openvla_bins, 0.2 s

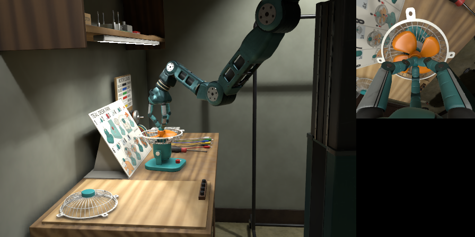R -71 25 1510, 4 98 18, 98 -1 -18, 10, tips 0 -13 152, 11 7 153, -12 7 153. Base. Camera 495, -3 -98 -19

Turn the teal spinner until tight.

128 128 128 130 193 141 15 128 128 128 128 128 128 128 128 128 128 128 128
